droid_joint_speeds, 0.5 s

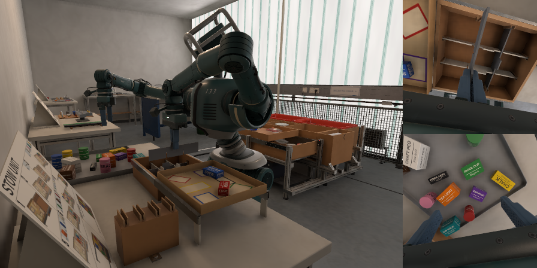R joints 116 73 -100 107 -78 102 -115, 400 -371 981, -1 0 -100, -51 -86 0, 110. L joints 125 27 -110 128 -66 70 85, 299 66 934, 0 0 -100, -10 -99 0, 2. Torso joints 302. Base. Camera 769 824 1169, -60 -77 -21, -79 62 -1

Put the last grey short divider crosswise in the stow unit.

[0.00, 0.00, 0.00, 0.00, 0.00, 0.00, 0.00, 0.00, -0.01, -0.06, -0.10, 0.14, -0.29, -0.15, 0.23, 1.00, 0.000, 0.000, 0.000, 0.000]
